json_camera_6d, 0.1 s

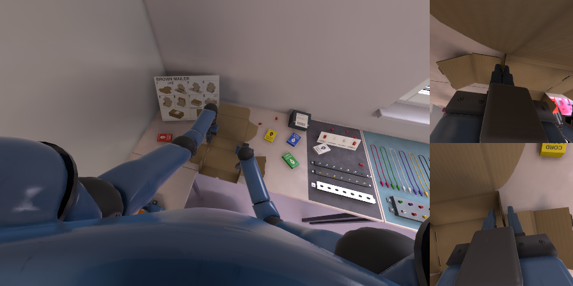R 177 40 916, 15 -6 99, 96 23 -13, 28. L -37 -19 953, -7 71 70, 96 23 -14, 6. Base. Camera 872, 0 -51 -86
{"right": {"position": [0.177, 0.040, 0.916], "rotation": [0.217, -0.971, -0.097, 0.965, 0.228, -0.132], "gripper": 0.028}, "left": {"position": [-0.037, -0.019, 0.953], "rotation": [0.257, -0.668, 0.698, 0.964, 0.228, -0.136], "gripper": 0.006}, "base": [0.000, 0.000, 0.000]}

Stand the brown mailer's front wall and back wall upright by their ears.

{"right": {"position": [0.177, 0.039, 0.917], "rotation": [0.215, -0.972, -0.097, 0.965, 0.227, -0.133], "gripper": 0.028}, "left": {"position": [-0.036, -0.019, 0.954], "rotation": [0.257, -0.673, 0.693, 0.964, 0.228, -0.136], "gripper": 0.000}, "base": [0.000, 0.000, 0.000]}
